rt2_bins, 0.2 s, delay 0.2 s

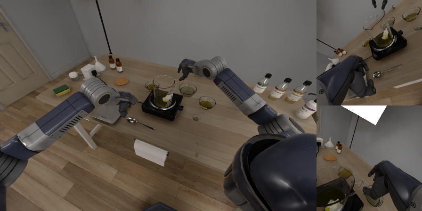R 622 -372 242, 42 18 -89, 89 -28 36, 21, tips 14 22 124, 15 72 125, 6 43 74, -10 41 66, -22 39 59. L 537 -53 173, 0 0 -100, -81 59 0, 17, tips 17 -24 106, 17 -68 108, 6 -44 74, -10 -40 66, -21 -39 60. Camera 108 -33 631, 64 -26 -72, -38 -92 0

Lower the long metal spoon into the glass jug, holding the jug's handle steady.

0 128 128 127 128 126 128 199 128 128 128 128 128 128 128 128 128 128 128 128 128 128 128 122 102 100 129 129 118 222 128 126 128 128 127 128 129 128 128 128 129 128 128 128 129
